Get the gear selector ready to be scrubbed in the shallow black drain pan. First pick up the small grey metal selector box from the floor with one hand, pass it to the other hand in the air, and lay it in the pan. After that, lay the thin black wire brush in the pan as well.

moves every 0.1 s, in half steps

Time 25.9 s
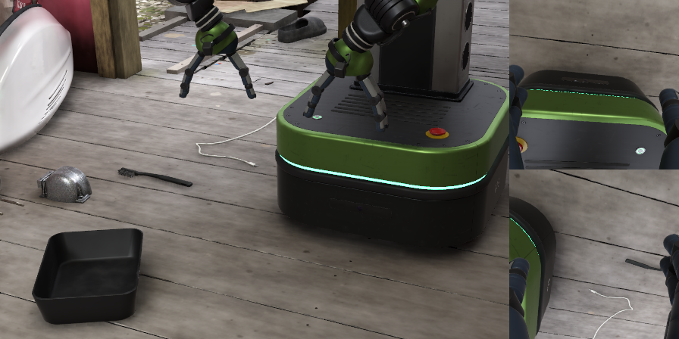C525 R473652683497600497401497512126t500425646i512574647m488574647e534567715 L538647627494600498409496540126t500575645i512426647m488426647e626568667

hold
R488500504499506502500
R469502511496516502500
R443504518495528504500
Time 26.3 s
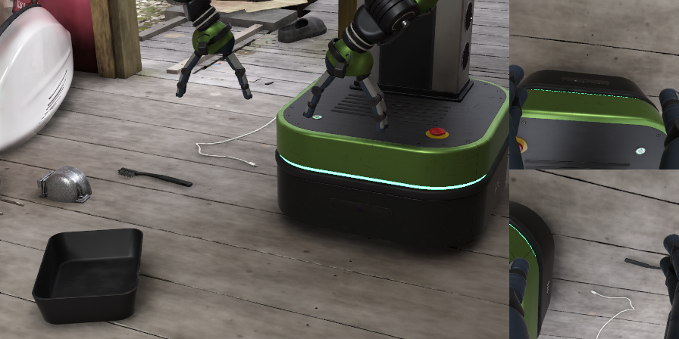C525 R470652684496600496402497517126t500425646i512574647m488574647e533567714 L538647627494600498409496540126t500575645i512426647m488426647e626568667

R421506523493538507500
R403506528492548509500
R391508532489556510500
R382508536489560510500
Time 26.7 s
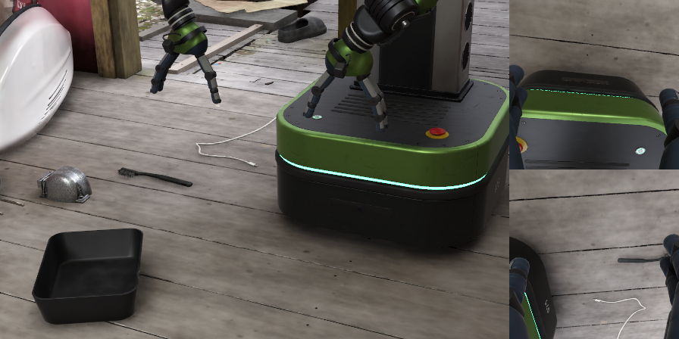C525 R453654689490599493411494545126t500425646i512574647m488574647e526569709 L538647627494600498409496540126t500575645i512426647m488426647e626568667

R379508536489560510500
R379508536491560511500
R379508536490560512500
R379508536490562512500
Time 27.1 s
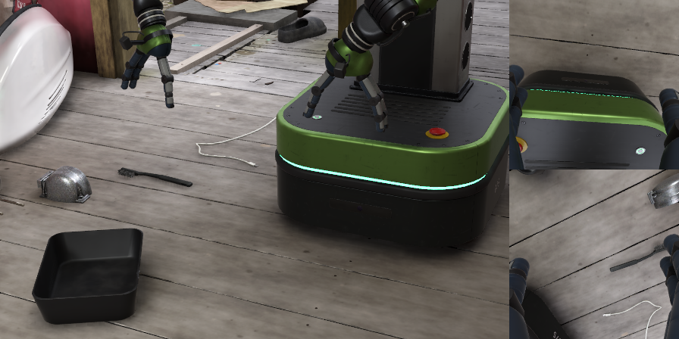C525 R432655695481598492434493574126t500425646i512574647m488574647e513569708 L537647627494600498409496540126t500575645i512426647m488426647e626568667

R379508536490562512500
R379508536488562511500
R379508536488560511500
R383506534491558511500
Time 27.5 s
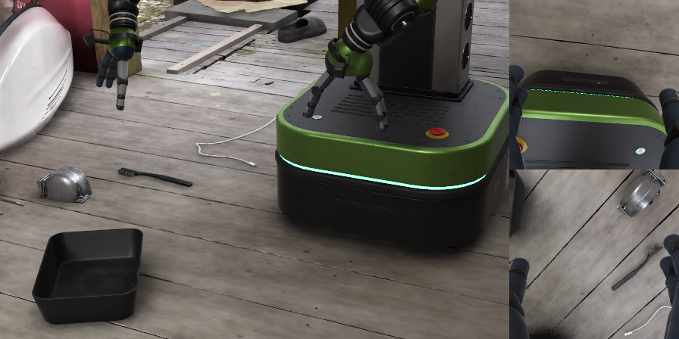C525 R410657702473596494466496594126t500425646i512574647m488574647e499568710 L537647627494600498409496540126t500575645i512426647m488426647e626568667

R391506532491554511500
R407504526492548509500
R424504522493540507500
R448502514496526507500
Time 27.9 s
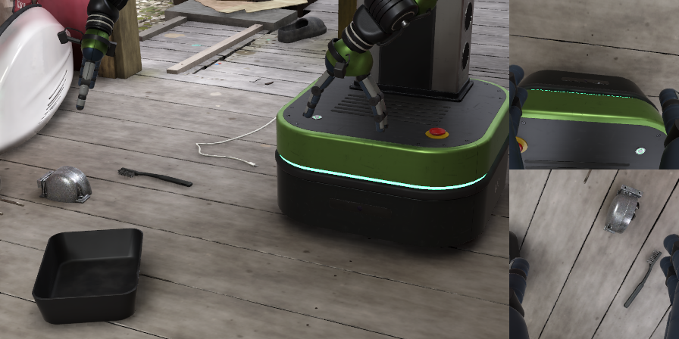C525 R394659707467594498493500600126t500425646i512574647m488574647e487564713 L537647627494600498409496540126t500575645i512426647m488426647e626568667

hold
hold
L502498501
R502498501500500500500
Rt500501500i500499500m500499500 Lt500499500i500501500m500501500
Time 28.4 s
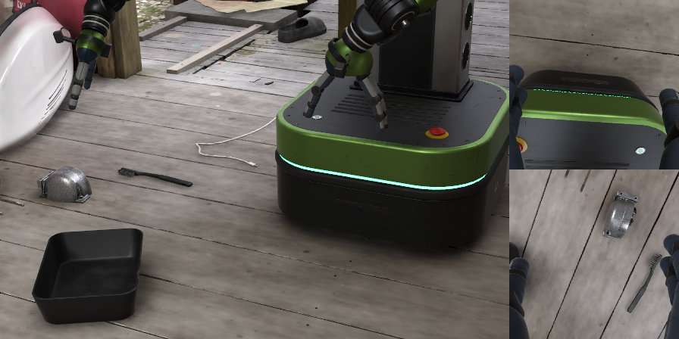C525 R392659707466594499497500600126t500425646i512574647m488574647e484564713 L538647627494600498409496540126t500575645i512426647m488426647e626568667

R506494487503496499500t500509500i500491500m500491500 L496492495502498501500t500491500i500509500m500509500
R513488468506486499500t500512500i500488500m500488500 L487480487503496502500t500488500i500512500m500512500
R525480442511474498500t500511500i500489500m500489500 L476464478505494503500t500489500i500511500m500511500
R534472422515462495500t500510499i500490499m500490499 L467450469507490504500t500489500i500511500m500511500
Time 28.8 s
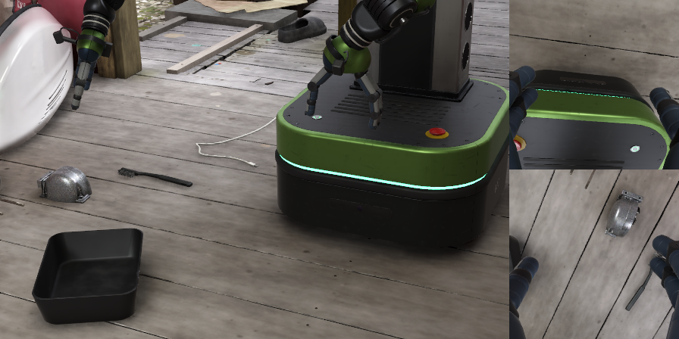C525 R394657702467594499490497599109t500436646i512562647m488562647e487564711 L535644625494600499408494539109t500564646i512438647m488438647e624569666

R543468404518454495500t500511500i500489500m500489500 L460438462508488505500t500497500i500502500m500502500
R548464393520448494500t500511500i500489500m500489500 L453428455510486506500t500488501i500509501m500509501
R552462386522446492500t500512500i500488500m500488500 L449422450512486508500t500496500i500504500m500504500
R551460383522444492500t500511500i500489500m500489500 L447418449512484508500
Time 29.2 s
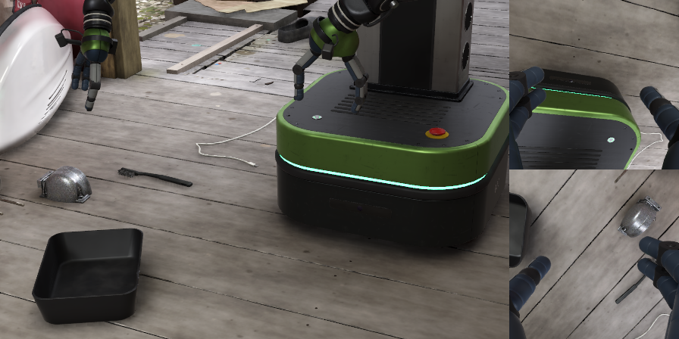C525 R401652684470595502461486591083t500449646i512549647m488549647e492566706 L527633618490599505406489531091t500554646i512446647m488446647e618569662

R552462382522444492500t500511500i500489500m500489500 L445418448512484508500t500495500i500504500m500504500
R552462382522444492500t500511500i500488500m500488500 L445418448512484508500t500484499i500511500m500511500
R552462382523444491500t500512500i500488500m500488500 L445418448512484508500t500497500i500503500m500503500
R552460382523444491500t500512500i500488500m500488500 L447418449512484508500t500506499i500496499m500496499
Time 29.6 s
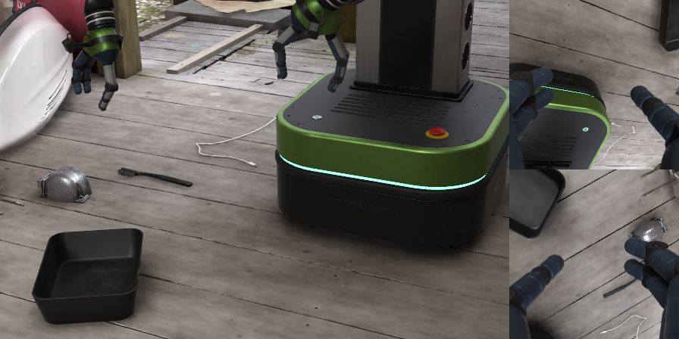C525 R410645664473596505432477570056t500463646i512536647m488536647e492566700 L517619609485598511404483520074t500544646i512453647m488453647e609569655

R552460382522444492500t500512500i500488500m500488500 L447418449512484508500
R552460382522444492500t500505499i500496499m500496499 L447418449512484508500
R552462382522444492500t500513496i500490497m500490497 L445418448512484508500i500498500m500498500
R552460382522444492500t500504499i500497499m500497499 L444418450512484508500
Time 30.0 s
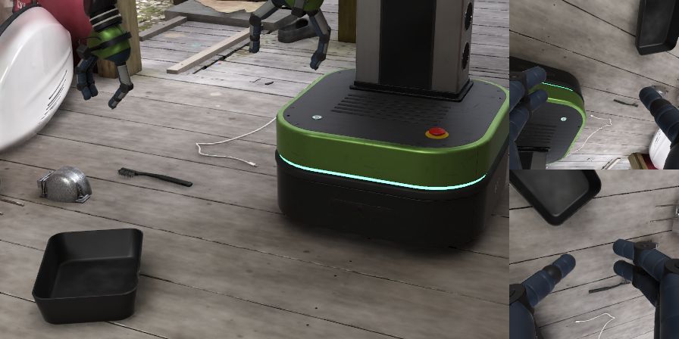C525 R419639643475596510412473539034t500474645i512525646m488525646e489563690 L507604600479597516403478509091t500554645i512446646m488446646e600567646

R550462385522446492500t500511497i500492498m500492498 L449422453510486506500
R549464391522448492500t500497502i500503502m500503502 L454428456510486506500
R545468405519456493500t500496502i500502502m500502502 L462438463508488505500
R537474424515464495500 L469450471507490504500
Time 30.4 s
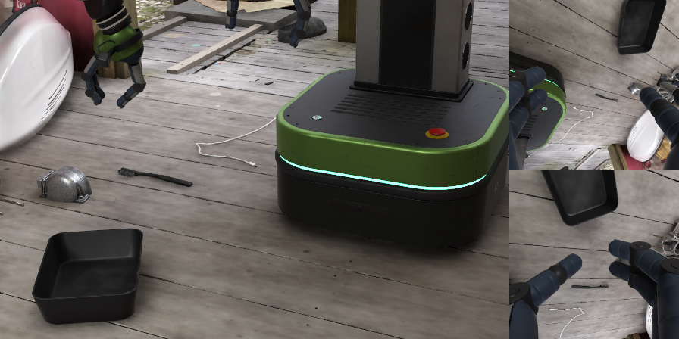C525 R427633624475596515404474507028t500478645i512523646m488523646e484558676 L499592593474595520403474500092t500555645i512446647m488446647e592564638

R525480450509476497500i500501500m500501500 L480464480505494503500
R513488473504486498500
hold
hold
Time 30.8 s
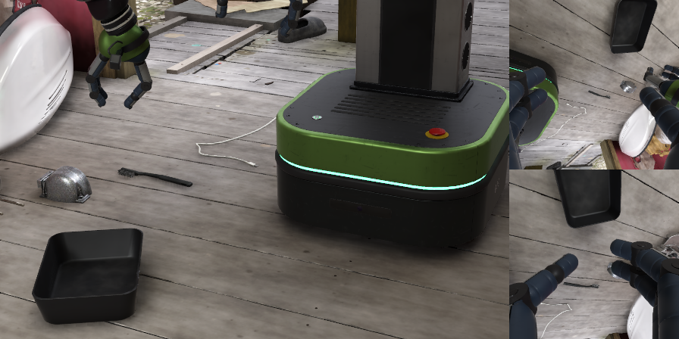C525 R430631617475595516403475495032t500475646i512524647m488524647e483555671 L496587590473594522404473496092t500555645i512446647m488446647e589562636

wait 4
L502498501
R501496503
hold
hold
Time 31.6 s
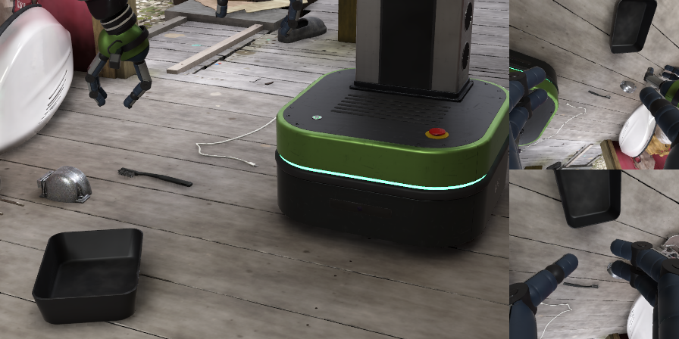C525 R430630617475596516403476495032t500475646i512524646m488524646e483555671 L496587590473594522404473496092t500555645i512446647m488446647e589562636

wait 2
R503504499 L502504501
R503512499e498510496 L502512501e500514500
R502522501e498522496 L502522501e500526500
R500532500e497536498 L502532501e498538499
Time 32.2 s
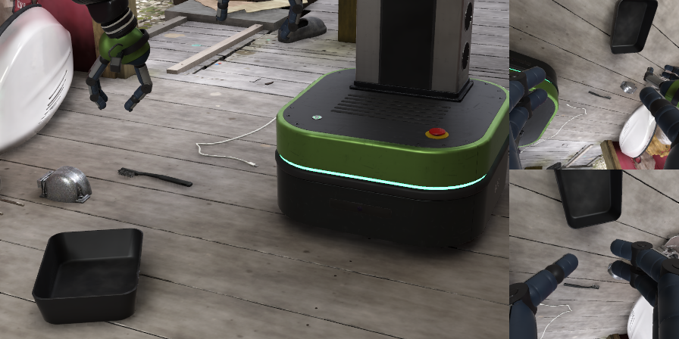C525 R430633617475596516403476495032t500475646i512524646m488524646e483557671 L496590590473594522404473496092t500555645i512446647m488446647e589564636

R500540500e497542498 L502542501e498544499
R500550500e496546495 L502552501e500548500
R502560501e496546495 L502560501e502550501
R502556501e496546495 L500556500e502550501
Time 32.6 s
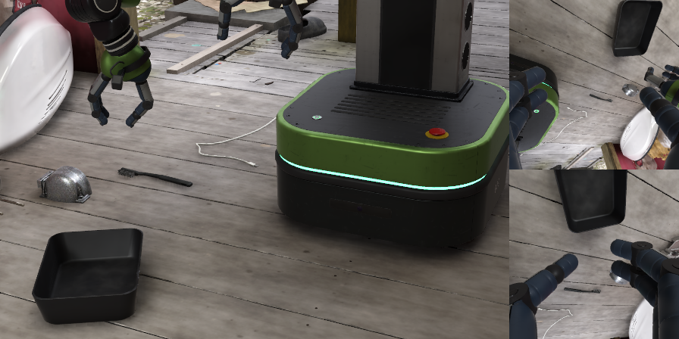C525 R430641617475596516403476495032t500475646i512524646m488524646e483564670 L496598590473594522404473497092t500555645i512446647m488446647e589572636

R502552501e498546496 L500552500e500550500
R502546501500500500500e497548498 L502548501e500550500
R502548501e497548498 L502548501e500550500
R502546501e498548499 L502546501e500550500
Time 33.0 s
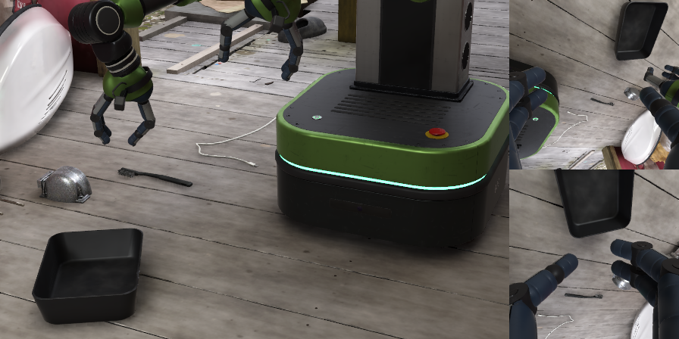C525 R430650617475596516403476495032t500475646i512524646m488524646e483573670 L496607590473594522404473496092t500555645i512446647m488446647e590581636

R500548500e497548498 L502548501e500550500
R500546500e498550499 L502546501e498550499
R502550501e498550499 L502550501e500552500
R502548501e498550499 L500548500e498550499
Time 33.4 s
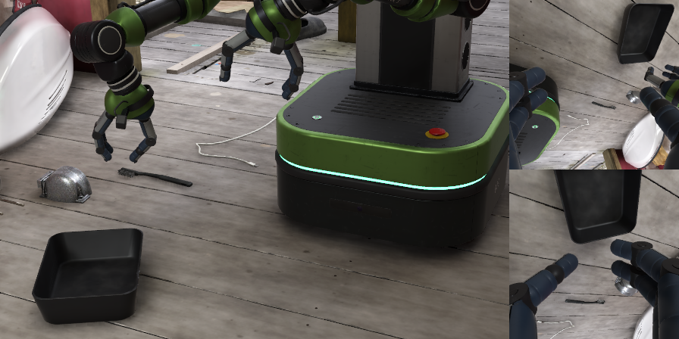C525 R430658617475596516403476495032t500475646i512524646m488524646e482582670 L496615590473594522404473496092t500555645i512446647m488446647e590590636

R502548501e498550499 L500548500e498550499
R500548500e498550499 L500550500e500550500
R500548500e498550499 L502550501e500552500
R500550500e498550499 L502552501e500552500
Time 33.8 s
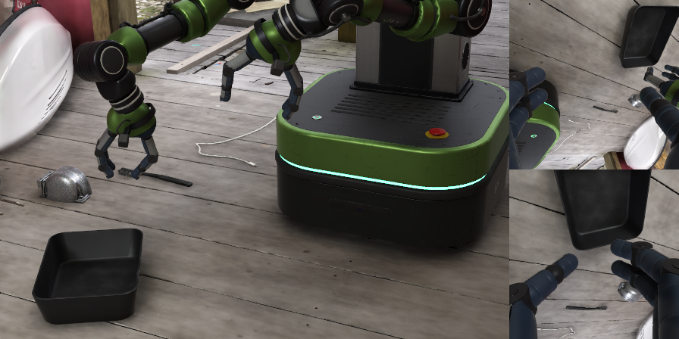C525 R430668617475596516403476495032t500475646i512524646m488524646e483591670 L496625590473594522404473496092t500555645i512446647m488446647e589598636

R502548501e498550499 L503548499e500552500
R502550501e498550499 L503550499e500550500
R502548501e498550499 L500546500e500550500
R500548500e498550499 L500548500e500550500
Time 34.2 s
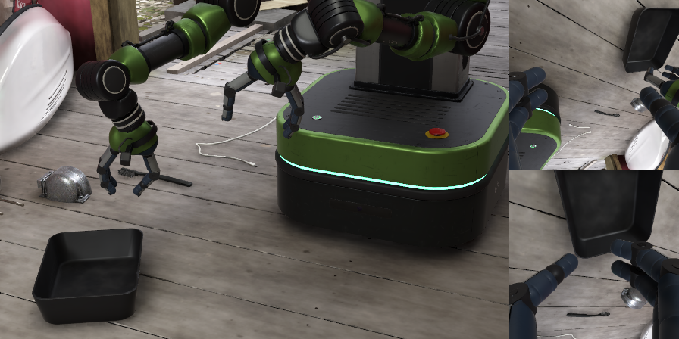C525 R430676617475596516403476495032t500475646i512524646m488524646e483600670 L496633590473594522404473496092t500555645i512446647m488446647e590607636

R500546500e498550499 L500548500e498552499
R500550500e498550499 L502552501e500552500
R502550501e498550499 L502552501e500552500
R502550501e498550499 L502550501e500552500
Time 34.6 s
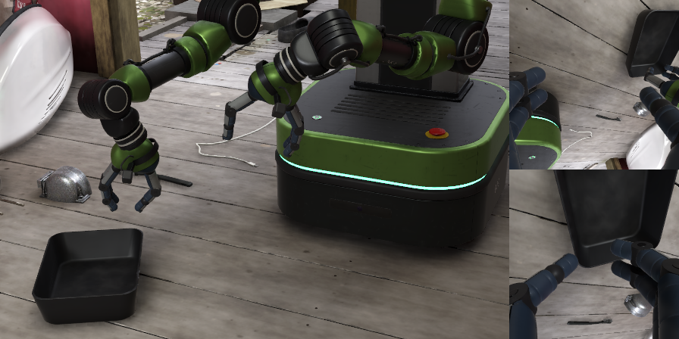C525 R430685617475596516403476495032t500475646i512524646m488524646e483609670 L496642590473594522404473496092t500555645i512446647m488446647e590616636

R500548500e498550499 L500548500e500552500
R500548500e498550499 L500548500e500552500
R500548500e498550499 L500548500e500552500
R502544501e500552500 L502544501e498550499
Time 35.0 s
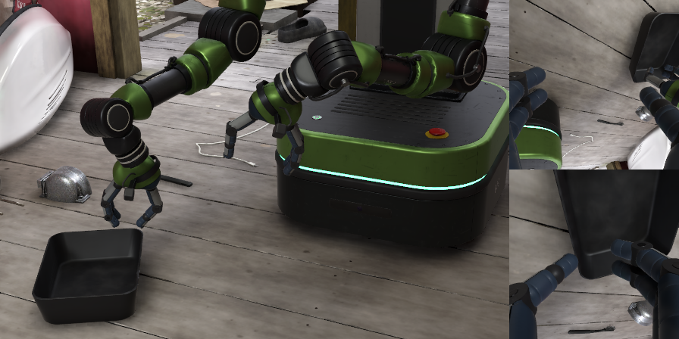C525 R430695617475596516403476495032t500475646i512524646m488524646e482618670 L496652590473594522404473496092t500555645i512446647m488446647e589625636

R502536501e502552501 L502536501e498548499
R502524501e502538501 L500526500e498536499
R500512500e498520499 L500514500e498520499
hold
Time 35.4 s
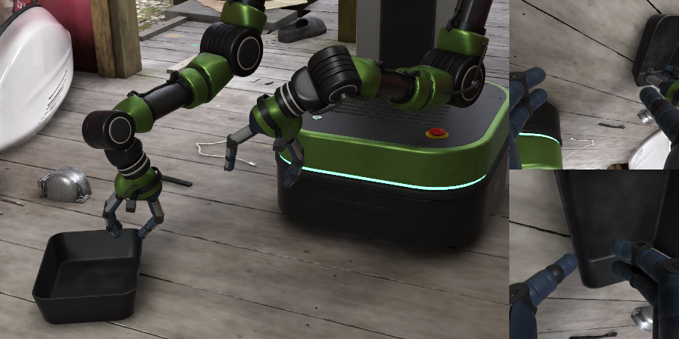C525 R430700617475596516403476495032t500475646i512524646m488524646e483625671 L496657590473594522404473496092t500555645i512446647m488446647e589632636

hold
R500502500t500501500
R505516496i500499500m500499500
R510532492
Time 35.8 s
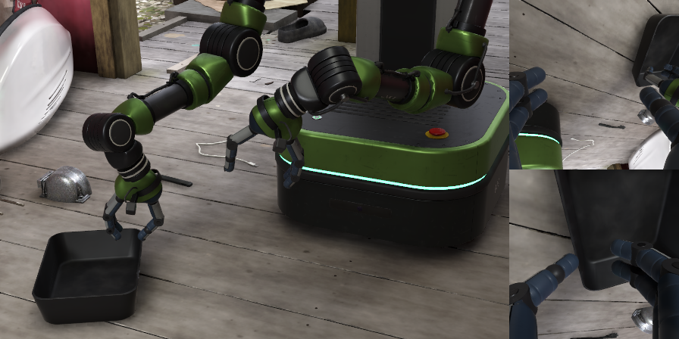C525 R430701617475596516403476495031t500476646i512524646m488524646e483625670 L496657590473594522404473496092t500555645i512446647m488446647e589632636

R513552491500498500500
R513564491
R510564495
R506556494
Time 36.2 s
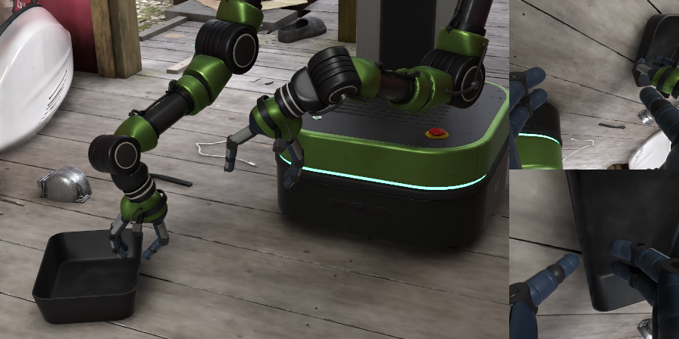C525 R432713615475596516403476494030t500476646i512523646m488523646e481622666 L496658590473594522404473496092t500555645i512446647m488446647e589632636

R504544498
R501534498
R502524501
R502518501
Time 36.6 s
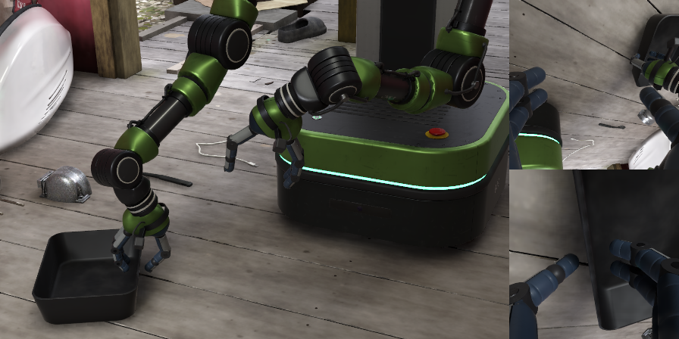C525 R433719615475596516403476494030t500476646i512523646m488523646e478618662 L496658590473594522404473496092t500555645i512446647m488446647e589632636

hold
hold
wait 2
Rt500505500i500496500m500496500
hold
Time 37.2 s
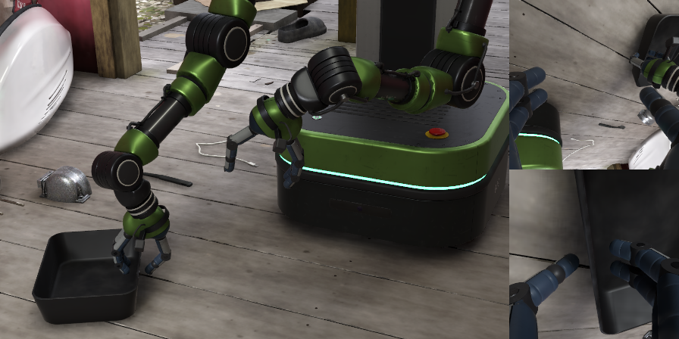C525 R433720615475596516403476494028t500477646i512523646m488523646e477617661 L496658590473594522404473496092t500555645i512446647m488446647e589632636

Rt500505500i500495500m500495500
Rt500505500i500495500m500495500
Rt500505500i500495500m500495500
Rt500505500i500495500m500495500
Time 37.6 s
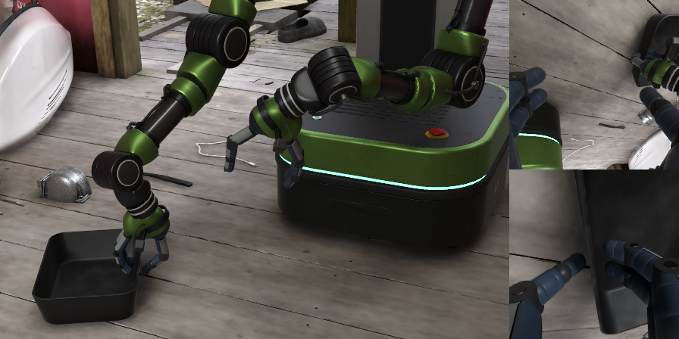C525 R433720615475596516403476494018t500483646i512517646m488517646e477617661 L496658590473594522404473496092t500555645i512446647m488446647e589632636

Rt500505500i500495500m500495500
Rt500505500i500495500m500495500
Rt500505500i500495500m500495500
Rt500501500i500495500m500495500
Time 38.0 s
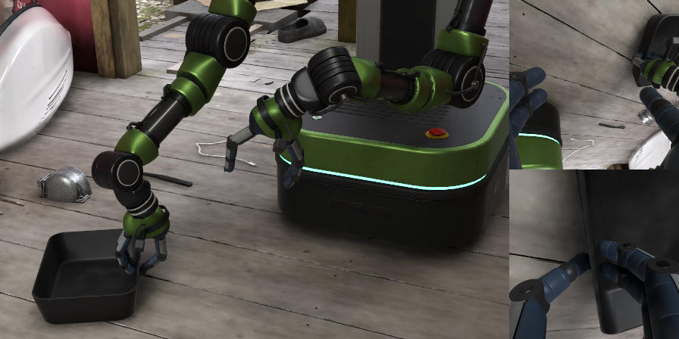C525 R433720615475596516403476494005t500489646i512511647m488511647e477617661 L496658590473594522404473496092t500555645i512446647m488446647e589632636

Ri500495500m500495500
Ri500495500m500495500
Rt500505498i500497499m500497499
Rt500515494i500492496m500491496
Rt500523488i500486492m500486492
Rt500524487i500483491m500483491
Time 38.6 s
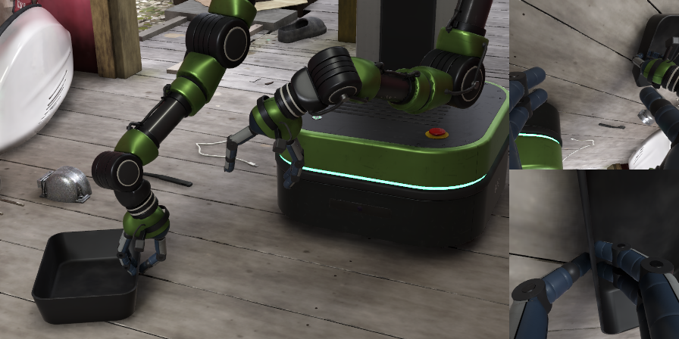C525 R433720615475596516403476494000t500492645i512507646m488507646e477617661 L496658590473594522404473496092t500555645i512446647m488446647e589632636

R504498500t500523487i500482491m500482491
R513498501m500482491
R530498505
R545496508
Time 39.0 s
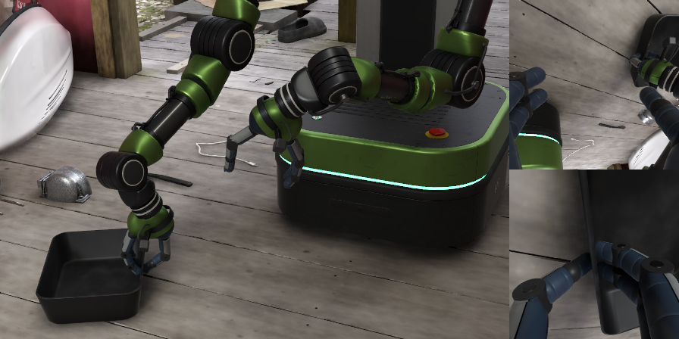C525 R436720615475596516403476494000t500492645i512507646m488507646e479619663 L496658590473594522404473496092t500555645i512446647m488446647e589632636

R562496511
R577498514
R587498516
R595498516
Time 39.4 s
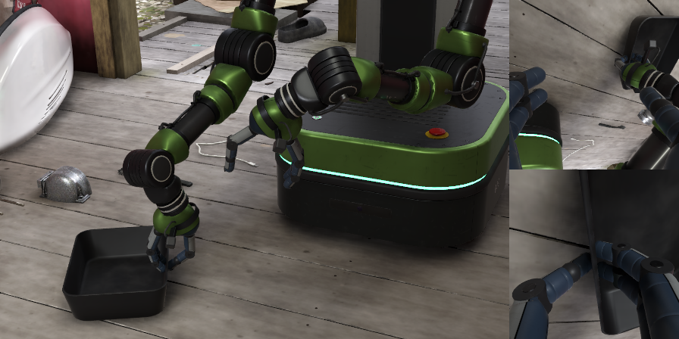C525 R449720617475596516403476494000t500492645i512507646m488507646e490628672 L496658590473594522404473496092t500555645i512446647m488446647e589632636

R598498518
R601498517
R601498517
R601500517
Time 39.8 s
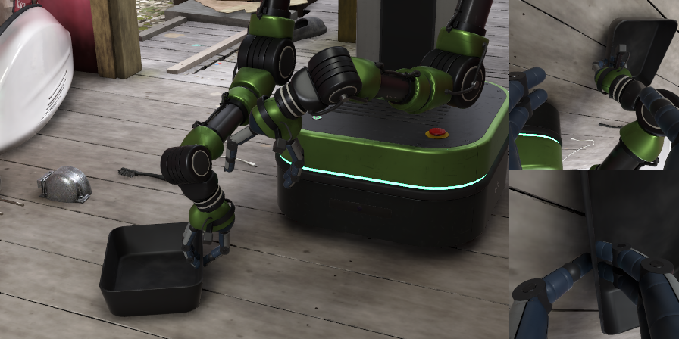C525 R467720620475595516403476494000t500492645i512507646m488507646e501634681 L496658590473594522404473496092t500555645i512446647m488446647e589632636

R601500517
R601500517
R599498516
R596498517
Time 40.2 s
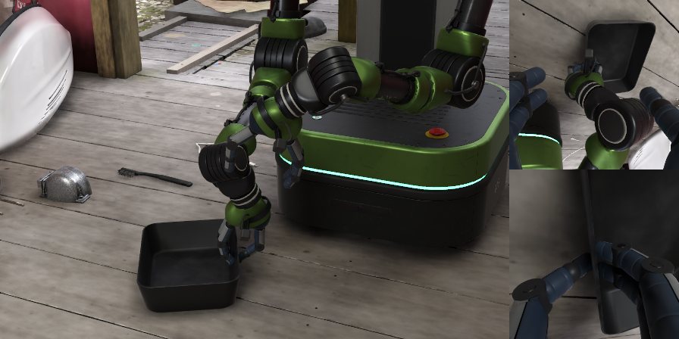C525 R484720623475595516403476494000t500492645i512507646m488507646e509637689 L496658590473594522404473496092t500555645i512446647m488446647e589632636

R588498514
R577500514
R565498511
R551500509
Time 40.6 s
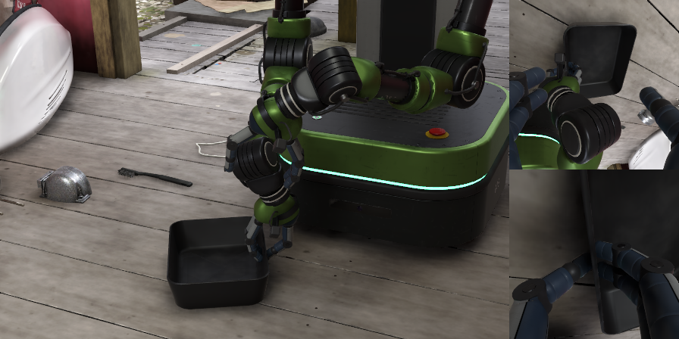C525 R497720625475595516403476494000t500492645i512507646m488507646e513638695 L496658590473594522404473496092t500555645i512446647m488446647e589632636

R534498506
R518500505
R508498503
hold
hold
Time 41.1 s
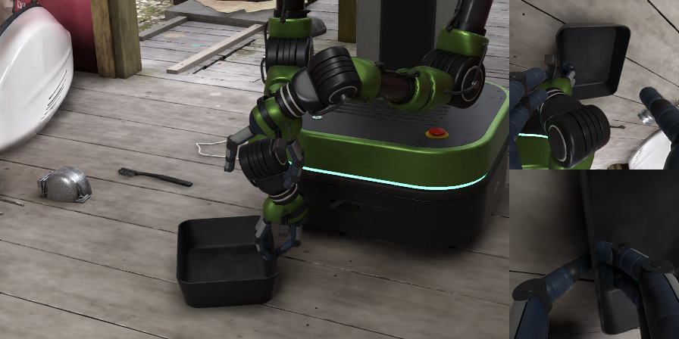C525 R501720626475596516403476494000t500492645i512507646m488507646e514639697 L496658590473594522404473496092t500555645i512446647m488446647e589632636

hold
Rt500511495i500491496m500490496
Rt500501500i500499500m500499500
Rt500499500i500501500m500501500
Rt500498500i500503500m500503500
Rt500497499i500504499m500504499
Rt500492500i500508500m500508500
Rt500483500i500516500m500516500
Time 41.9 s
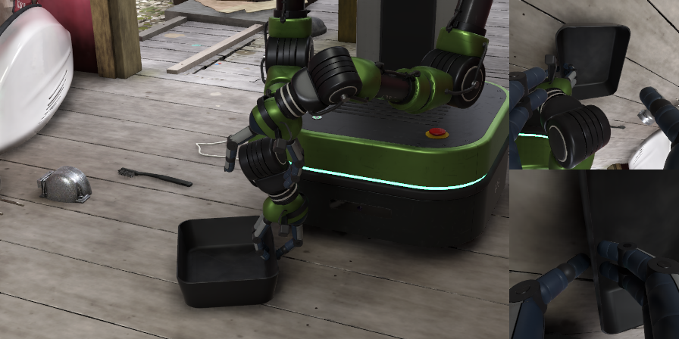C525 R501720626475596516403476494012t500485645i512513646m488514646e514639697 L496658590473594522404473496092t500555645i512446647m488446647e589632636

Rt500477500i500522500m500522500
Rt500474500i500525500m500525500
Rt500473500i500528500m500528500
Rt500479500i500523500m500523500
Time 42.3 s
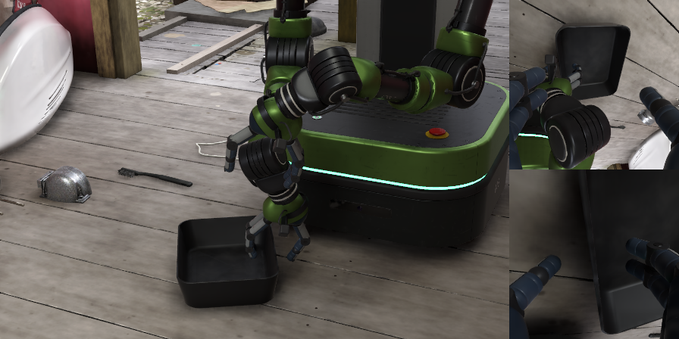C525 R501720626475596516403476494064t500458646i512539647m488539647e514639697 L496658590473594522404473496092t500555645i512446647m488446647e589632636

Rt500487500
hold
Ri500503500
hold
R500498500
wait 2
R500488500
